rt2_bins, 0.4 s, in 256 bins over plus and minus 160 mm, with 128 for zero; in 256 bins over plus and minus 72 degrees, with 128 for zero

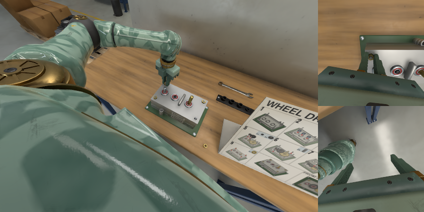R 120 -527 129, 0 -1 -100, 1 -100 1, 110. L 434 269 104, 0 0 -100, -9 -100 0, 16. Base. Head 40 60. Camera 106 42 539, 38 32 -87, 64 -77 0

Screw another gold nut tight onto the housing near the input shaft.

0 128 128 128 128 128 128 0 128 128 128 127 128 39 255 128 128 128 128 128
